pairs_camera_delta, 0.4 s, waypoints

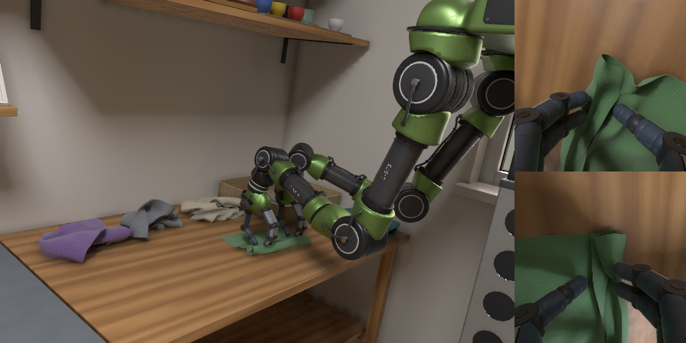R 111 186 1442, 14 99 -1, 72 -11 -69, 26, tips 0 -22 145, 12 21 146, -12 21 146. L 12 199 1333, 14 99 -1, -85 12 51, 26, tips 0 22 145, 12 -21 146, -12 -21 147. Base. Camera 533, 13 -96 -23

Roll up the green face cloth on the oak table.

R: position x=-9 y=-7 z=+8 rotation rx=+6.9 ry=-0.9 rz=+7.3 grip=+6 thumb thumb_x=+0 thumb_y=-3 thumb_z=+0 index index_x=+0 index_y=+3 index_z=+0 middle middle_x=+0 middle_y=+3 middle_z=+0 | L: position x=-9 y=-7 z=+8 rotation rx=+6.7 ry=+0.3 rz=+7.6 grip=+7 thumb thumb_x=+0 thumb_y=+2 thumb_z=+0 index index_x=+0 index_y=-4 index_z=+0 middle middle_x=+0 middle_y=-4 middle_z=+0 | base forward=+0 left=+0 turn_left=+0.0
